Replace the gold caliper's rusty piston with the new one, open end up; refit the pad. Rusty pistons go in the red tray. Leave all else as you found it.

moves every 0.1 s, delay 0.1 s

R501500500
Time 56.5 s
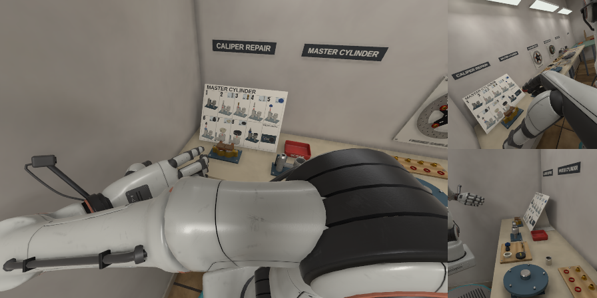C540 R466580337505543590597477506136t521485675i530648677m506649678r482650673l460647646e530532268

Ri499500500m500498500
Ri497500500m500473498r500485502l500497502
Ri494500500m501437479r501441491l502469509
Ri493500499m502423446r502416458l509424494
Rm503445439r503430424l510414454
Rm502477457r502469435l506445436
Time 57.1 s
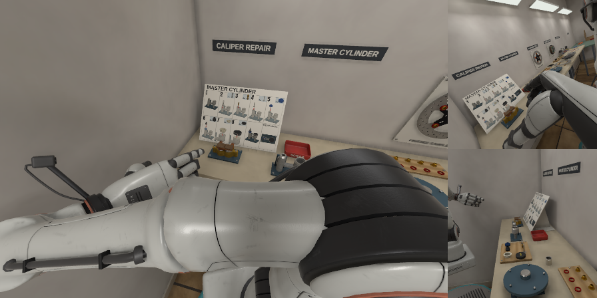C540 R466580337505543590597477506104t521484675i523646677m507573640r484573646l466588650e530532268

Rm501495484r501494470l501486452
Rm500499491r501500497l499501478
Ri500501500m500500493r501500496l501502491
R503499502499499500500t500506501i500496500
R504499504497498499500t500511501i500490500
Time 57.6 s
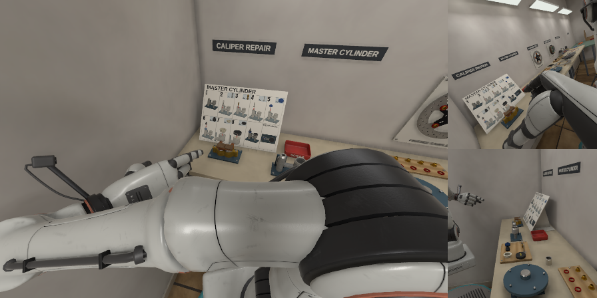C540 R466580337505544590597477506097t521484675i522643678m509562606r486557597l469555586e530532268

R507499507495497498500t500513501i500488500
R510498510492496497500t500513500i500489499
R512498512490495496500t500512500i500488500
R514498514489494495500t499512500i499488500
R514498515488493494500t499513500i499487499
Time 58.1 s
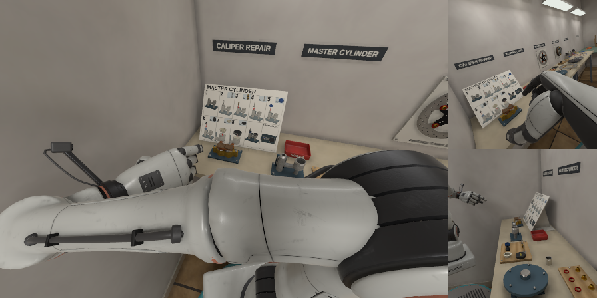C540 R470580341501555583595473516067t522505676i522624678m509562605r486557594l470556585e538532268

R514499516488492495500t500512500i500488494
R514500516488492495500t501510499i501488486
R513500516489491495500t501509494i502488480
R512501516489490496500t500510487i500496491
R512503517489490497500t501509484i501497493
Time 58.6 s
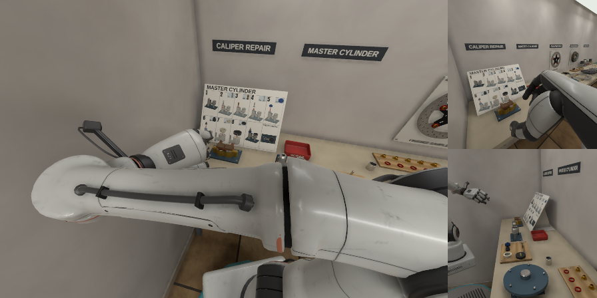C540 R477581350496572569588470537038t522523673i523602660m509562605r486557594l470556585e551533264

R512504519490489497500t500503491
R511504520491489496500t501504490
R512504523491489496500t500503498i500498500r500500499
R512505527492489496500t500511496i501492497m500500496r500500496l500500497
R514507531493488496500t500502499i500499500m501500500r499500500l500499500
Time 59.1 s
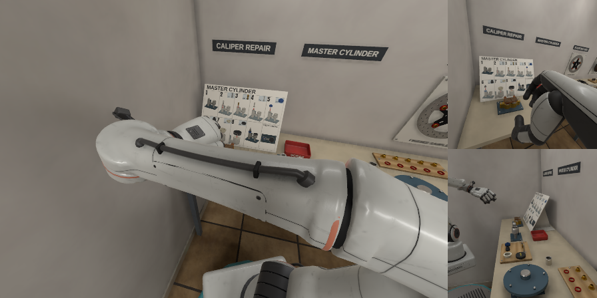C540 R482585360489585552576474560028t523532657i523600657m509562605r486557594l470556585e558536257

R515509533493488495500t501499497i500502500m500500501l500500501
R515509534493490494500r500500502
R516511535493491493500
R516512535492491493500
R515513533492491494500
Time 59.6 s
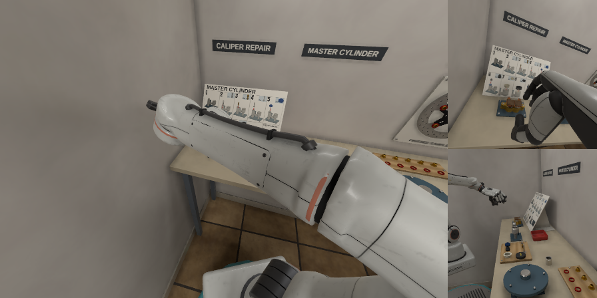C540 R490591378489593535559478578027t524533655i524600656m509562605r486557594l470556585e552535251

R513514532492491494500
R513515531491491493500
R512515529491491493500
R511516529491490494500
R510517527492490495500
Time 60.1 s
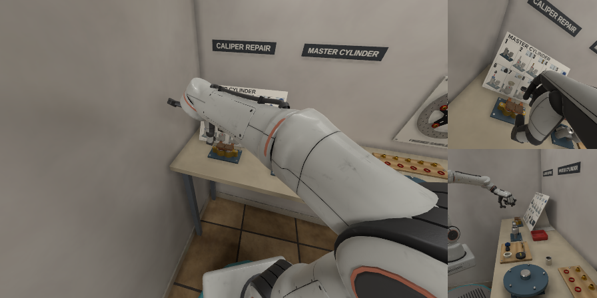C540 R496600393496599515542488590027t524533655i524600656m509562605r486557594l470556585e540532260

R509518526492491496500
R508520521494493497500
R507523517497496498500
R505520511499498499500
R503514506
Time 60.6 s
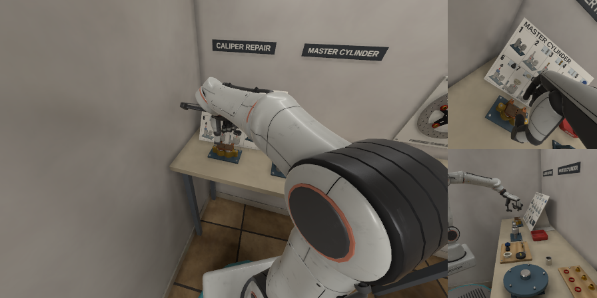C540 R500611404501600503529497596027t524533655i524600656m509562605r486557594l470556585e533532273

R502508503
R501504501
hold
hold
hold
